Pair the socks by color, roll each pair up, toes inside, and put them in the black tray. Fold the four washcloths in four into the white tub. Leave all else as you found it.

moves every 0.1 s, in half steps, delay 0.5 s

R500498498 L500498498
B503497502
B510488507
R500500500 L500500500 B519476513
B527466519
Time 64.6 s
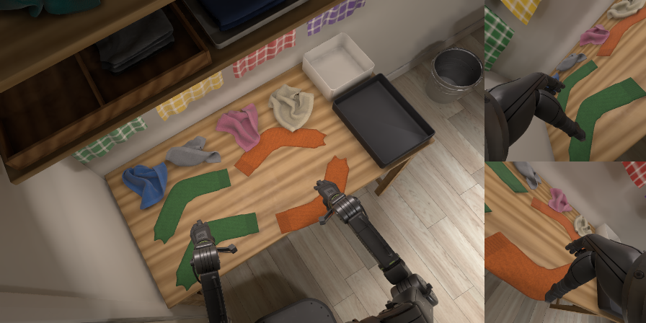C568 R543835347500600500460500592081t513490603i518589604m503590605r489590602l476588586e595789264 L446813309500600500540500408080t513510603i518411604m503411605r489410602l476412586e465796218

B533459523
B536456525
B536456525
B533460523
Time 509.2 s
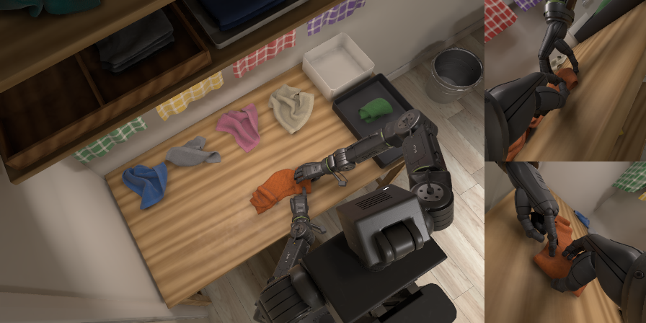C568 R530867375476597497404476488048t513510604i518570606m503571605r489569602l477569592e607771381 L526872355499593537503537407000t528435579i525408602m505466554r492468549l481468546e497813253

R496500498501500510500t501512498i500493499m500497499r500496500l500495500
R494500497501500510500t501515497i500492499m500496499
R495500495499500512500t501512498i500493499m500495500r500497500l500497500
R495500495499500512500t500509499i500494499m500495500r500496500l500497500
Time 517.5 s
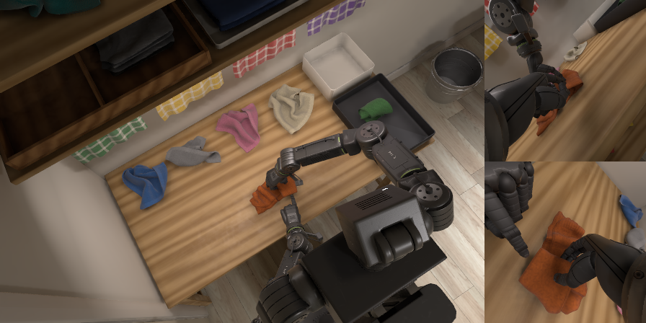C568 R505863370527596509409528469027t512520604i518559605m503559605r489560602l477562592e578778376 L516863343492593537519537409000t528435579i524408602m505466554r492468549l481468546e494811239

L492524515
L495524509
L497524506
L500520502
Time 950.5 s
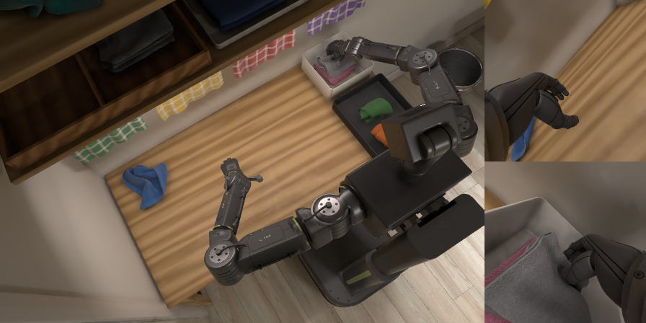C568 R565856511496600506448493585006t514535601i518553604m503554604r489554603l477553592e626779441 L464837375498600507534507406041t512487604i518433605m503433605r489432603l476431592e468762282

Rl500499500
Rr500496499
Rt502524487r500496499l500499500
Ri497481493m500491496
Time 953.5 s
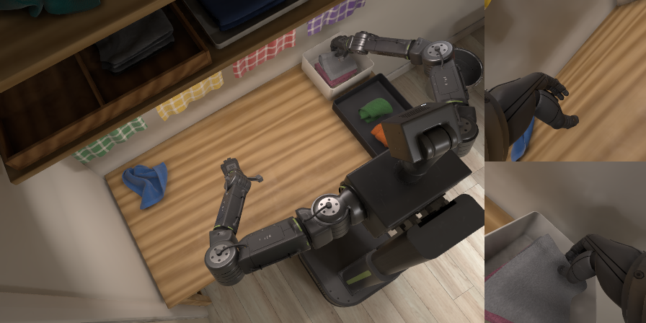C568 R567845508496600506448493585005t513534602i514552605m503551605r489549603l477547592e635772443 L464837375498600507534507406041t512487604i518433605m503433605r489432603l476431592e468762282

R511446479496500498500
R513444479t504526486r500497499
R513444477496500498500
R513446477496500498500
R513444475496500498500e525466497
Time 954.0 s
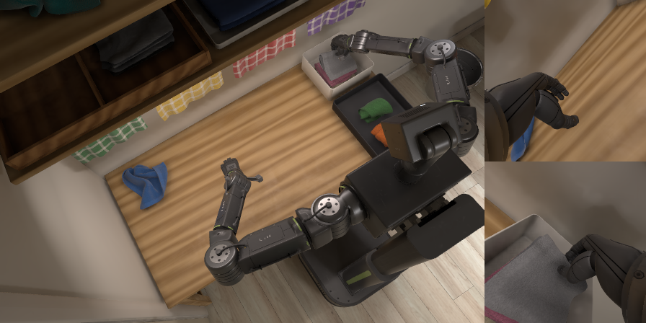C568 R567842507497600505448494585005t513534602i514552605m503551605r489549603l477547592e637770443 L464837375498600507534507406041t512487604i518433605m503433605r489432603l476431592e468762282

R511442475
R511442473496500500500
R512444471496500500500
R514450469496500498500
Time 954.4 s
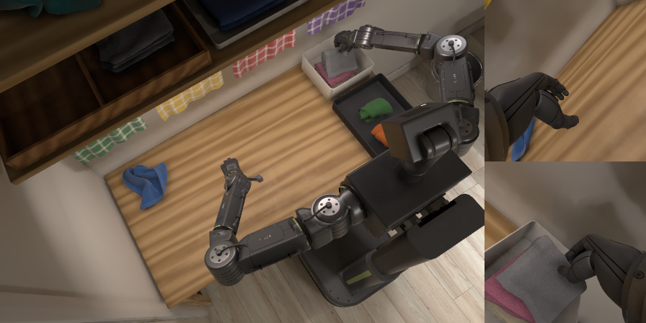C568 R569833504498600504447496585005t513534602i514552605m503551605r489549603l477547592e642766443 L464837375498600507534507406041t512487604i518433605m503433605r489432603l476431592e468762282

R516458468496500498500
R519466462
R523472459
R524478457
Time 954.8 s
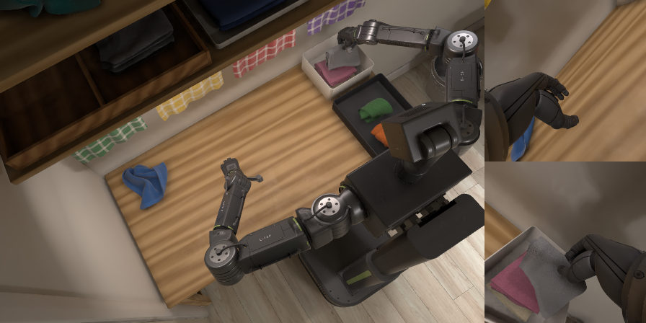C568 R571823500499600502447498585005t513534602i514552605m503551605r489548603l477547592e647760442 L464837375498600507534507406041t512487604i518433605m503433605r489432603l476431592e468762282

R524482457
R521488462
R518492470
R510496481
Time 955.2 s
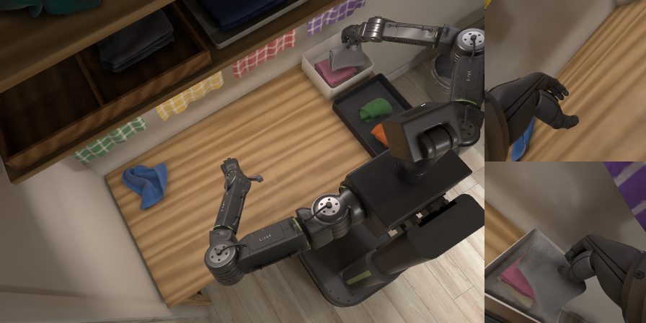C568 R574815495500600500447500585005t513534602i514552605m503551605r489548603l477547592e653757441 L464837375498600507534507406041t512487604i518433605m503433605r489432603l476431592e468762282

hold
hold
hold
hold
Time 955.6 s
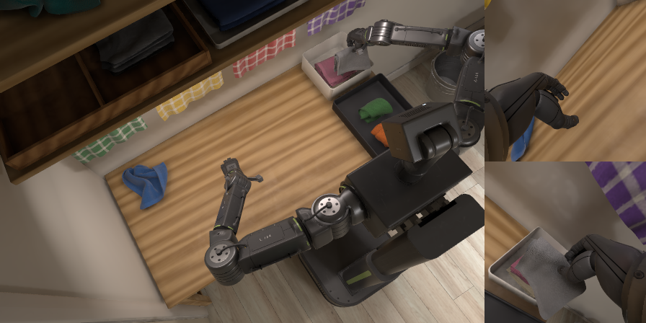C568 R578812487500600500447500585005t513534602i514552605m503551605r489548603l477547592e659756438 L464837375498600507534507406041t512487604i518433605m503433605r489432603l476431592e468762282

hold
hold
hold
hold
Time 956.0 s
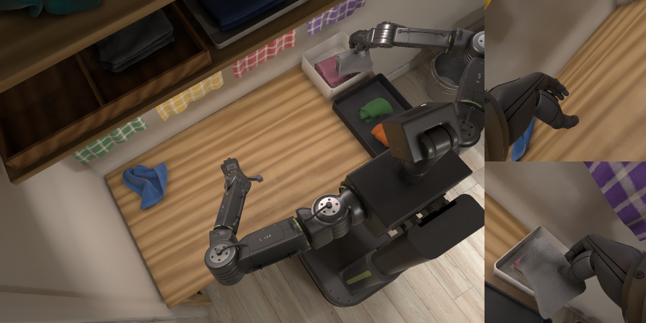C568 R579812485500600500447500585005t513534602i514552605m503551605r489548603l477547592e661756437 L464837375498600507534507406041t512487604i518433605m503433605r489432603l476431592e468762282

hold
hold
hold
hold
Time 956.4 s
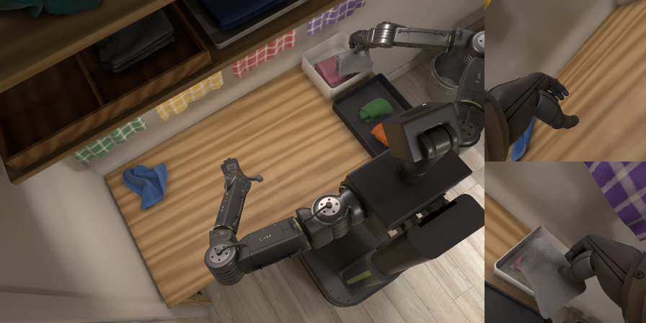C568 R579812485500600500447500585005t513534602i514552605m503551605r489548603l477547592e661756437 L464837375498600507534507406041t512487604i518433605m503433605r489432603l476431592e468762282

hold
hold
hold
hold
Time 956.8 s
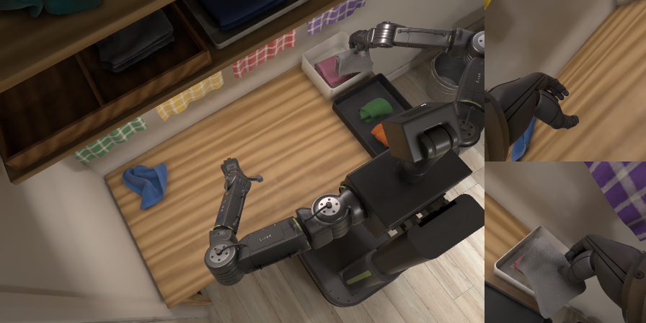C568 R579812485500600500447500585005t513534602i514552605m503551605r489548603l477547592e661756437 L464837375498600507534507406041t512487604i518433605m503433605r489432603l476431592e468762282

hold
hold
L500498498503504492500
L500498498504506484500
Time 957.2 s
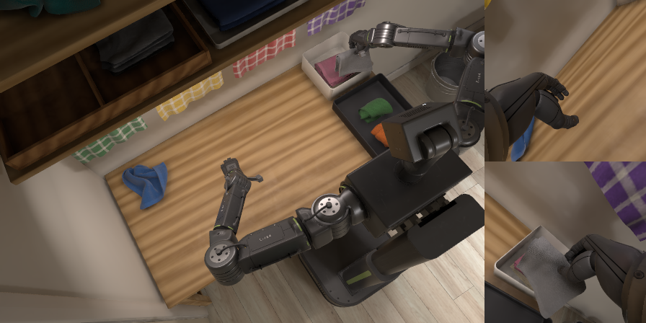C568 R579812485500600500447500585005t513534602i514552605m503551605r489548603l477547592e661756437 L464837375498600507534507406041t512487604i518433605m503433605r489432603l476431592e468762282

L499496496507508473500
L497496496510508467500
L497494496513510461500
L494492497515510462500
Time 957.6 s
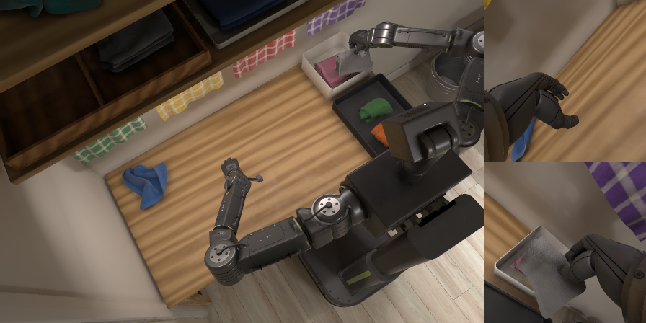C568 R579812485500600500447500585005t513534602i514552605m503551605r489548603l477547592e661756437 L464837375498600507534507406041t512487604i518433605m503433605r489432603l476431592e468762282

L494492499515510460500
L494494499515508462500
L496494500515508462500
L498492500514508466500
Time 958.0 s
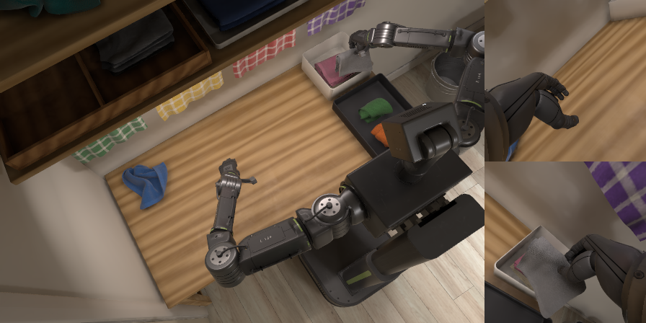C568 R579812485500600500447500585005t513534602i514552605m503551605r489548603l477547592e661756437 L465837375514598511530506405041t513487604i518433605m503433605r489432603l476431592e468761281

L500492500512508471500
L500494500509506479500
hold
hold
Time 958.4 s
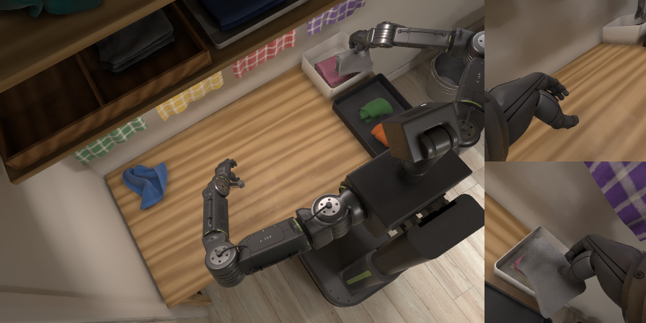C568 R579812485500600500447500585005t513534602i514552605m503551605r489548603l477547592e661756437 L464836374538591517526507404041t513487604i518433605m503433605r489432603l476431592e468762281

L502498498502500498500
hold
hold
hold
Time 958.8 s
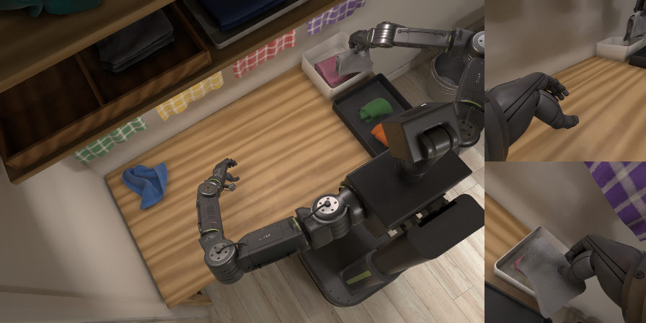C568 R579812485500600500447500585005t513534602i514552605m503551605r489548603l477547592e661756437 L464835375552583521524509403041t513487604i518433605m503433605r489432603l476431592e468764283

R507498489
R515500478
R524502467
R529504459
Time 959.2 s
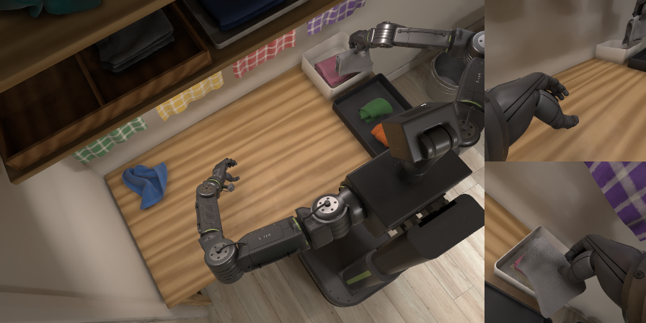C568 R579812485500600500447500585005t513534602i514552605m503551605r489548603l477547592e661756437 L464835375554581522524510403041t513487604i518433605m503433605r489432603l476431592e467764284

R529506457e532498484
R527508459
R525510465
R520512470
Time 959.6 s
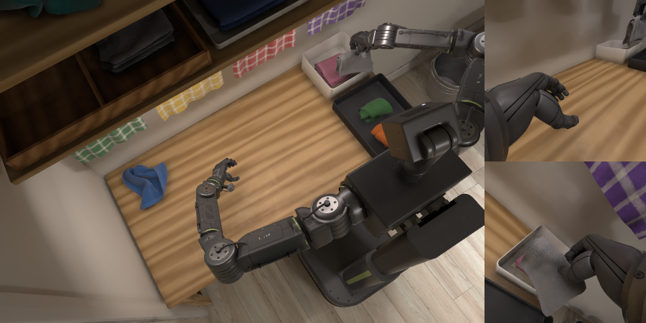C568 R580812483500600500447500585005t513534602i514552605m503551605r489548603l477547592e662756437 L464835375554581522524510403041t513487604i518433605m503433605r489432603l476431592e468764284

R517520474
R515530478
R512538481
R508542487
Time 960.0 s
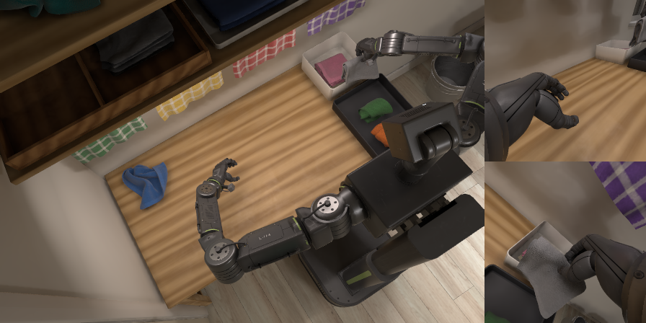C568 R585813476500600500447500585005t513534602i514552605m503551605r489548603l477547592e668756433 L464835375554581522524510403041t513487604i518433605m503433605r489432603l476431592e467764284

R500540498
R493536511
R485530524
R482526534
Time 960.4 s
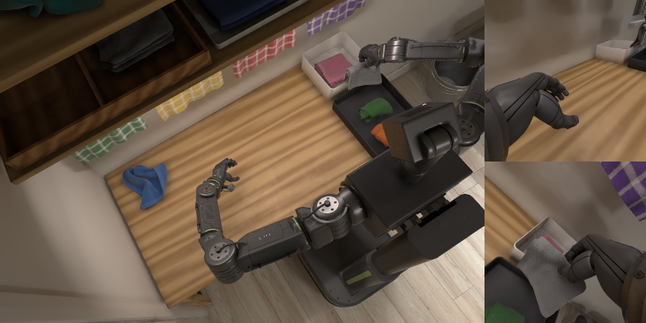C568 R588817472500600500447500585005t513534602i514552605m503551605r489548603l477547592e672757431 L464835375554581522524510403041t513487604i518433605m503433605r489432603l476431592e467764284

R479522538
R479518538e461502523
R479516536
R479512536
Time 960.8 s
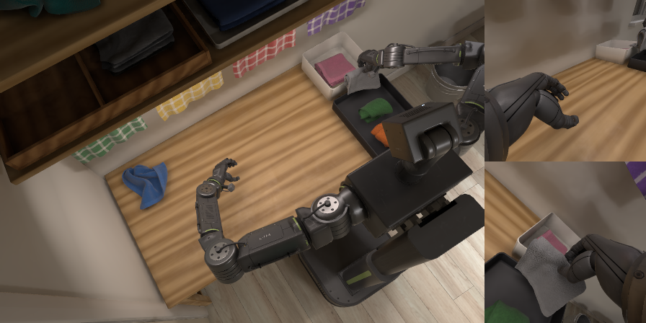C568 R588824473500600500447500585005t513534602i514552605m503551605r489548603l477547592e671760432 L464835375554581522524510403041t513487604i518433605m503433605r489432603l476431592e467764284

R479510536
R479512536
R479512538
R479514538
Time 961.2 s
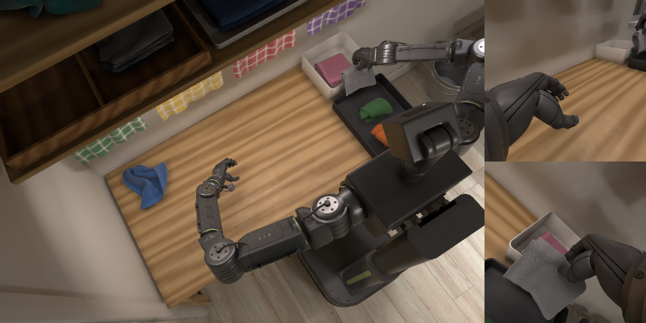C568 R584829479500600500447501585005t513534602i514552605m503551605r489548603l477547592e665761435 L464835375554581522524510403041t513487604i518433605m503433605r489432603l476431592e467764284

R479514536
R479516536504502502500
R480518534
R480518534506500503500
